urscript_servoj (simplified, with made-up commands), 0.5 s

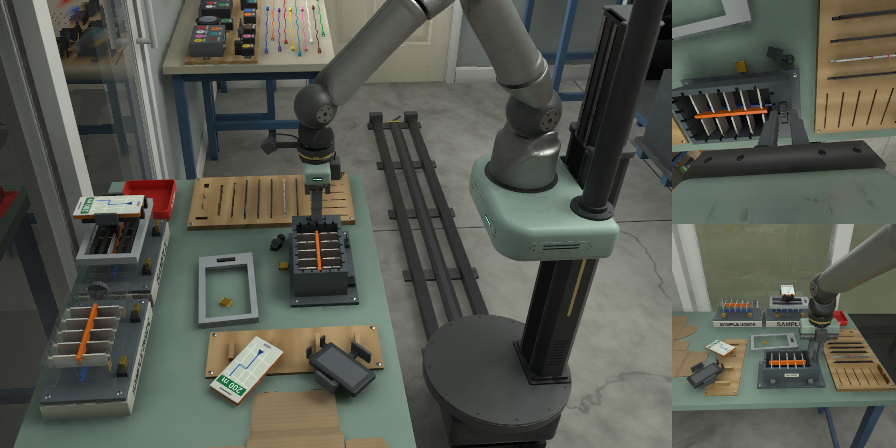R joints -20 29 3 100 -2 51 24, 520 200 934, 0 0 -100, 0 -100 0, 16. Torso joints 488. Base. Camera 571 1276 1674, -7 -81 -58, -100 8 1
servoj([-0.3554, 0.5015, 0.0521, 1.7471, -0.0338, 0.8932, 0.4270])
rq_move(219)
set_torso([0.488])
set_base([0.000, 0.000, 0.0000])

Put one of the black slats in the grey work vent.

servoj([-0.3513, 0.4686, -0.0501, 1.7543, 0.0259, 0.9167, 0.7137])
